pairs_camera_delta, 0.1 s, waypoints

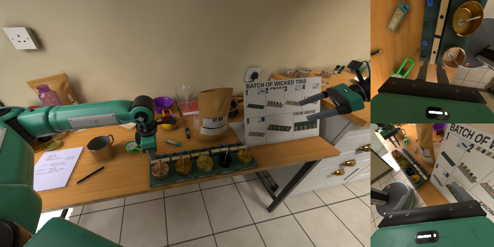R 449 -51 524, -72 34 60, 35 -58 74, 100. L -129 122 565, 0 79 62, 20 61 -77, 24. Base. Head 18 38. Camera 517, 0 -79 -62

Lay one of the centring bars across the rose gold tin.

R: position x=+0 y=+0 z=+0 rotation rx=+0.1 ry=+0.0 rz=-0.6 | L: position x=+0 y=+4 z=+4 rotation rx=+0.1 ry=+0.2 rz=+0.1 | base forward=+0 left=+0 turn_left=+0.0 | head pan=-0.1 tilt=+0.0
